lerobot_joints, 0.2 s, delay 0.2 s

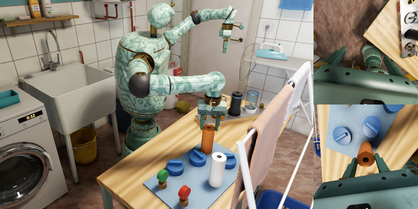R joints 126 74 -117 107 -117 105 -98, 443 -411 990, 0 0 -100, -99 -11 0, 51. L joints 140 43 -111 93 160 -119 87, 484 246 1168, 0 0 -100, 0 -100 0, 110. Torso joints 295. Base. Camera 438 -1250 1539, -23 85 -47, 97 26 -1
{"right_j1.pos": 125.9, "right_j2.pos": 73.8, "right_j3.pos": -117.4, "right_j4.pos": 106.9, "right_j5.pos": -116.7, "right_j6.pos": 105.1, "right_j7.pos": -98.2, "right_grip.pos": 47, "left_j1.pos": 140.0, "left_j2.pos": 43.1, "left_j3.pos": -111.0, "left_j4.pos": 93.4, "left_j5.pos": 159.9, "left_j6.pos": -119.5, "left_j7.pos": 87.1, "left_grip.pos": 100, "t1.pos": 295.3, "forward.pos": 0.0, "left.pos": 0.0, "turn_left.pos": 0.0}

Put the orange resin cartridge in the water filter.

{"right_j1.pos": 128.7, "right_j2.pos": 70.9, "right_j3.pos": -115.3, "right_j4.pos": 107.4, "right_j5.pos": -115.9, "right_j6.pos": 110.1, "right_j7.pos": -97.4, "right_grip.pos": 38, "left_j1.pos": 140.0, "left_j2.pos": 43.2, "left_j3.pos": -111.0, "left_j4.pos": 93.4, "left_j5.pos": 159.8, "left_j6.pos": -119.5, "left_j7.pos": 87.1, "left_grip.pos": 100, "t1.pos": 295.4, "forward.pos": 0.1, "left.pos": 0.0, "turn_left.pos": 0.0}
